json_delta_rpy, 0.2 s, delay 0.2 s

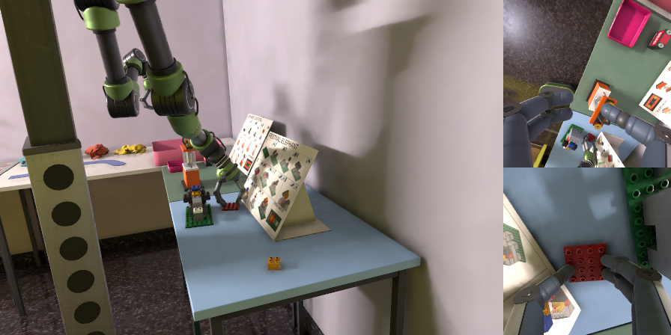R 429 111 26, 1 0 -100, -84 55 -1, 38, tips 0 -27 146, 12 28 147, -12 28 147. L 325 612 362, 0 -1 -100, 100 7 0, 35, tips 0 26 129, 12 -26 131, -12 -26 131. Base. Camera -111 -1032 492, 47 84 -26, 86 -50 -6

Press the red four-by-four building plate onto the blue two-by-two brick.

{"right": {"position": {"x": 0.8, "y": -0.2, "z": 10.0}, "grip": 0.18}}
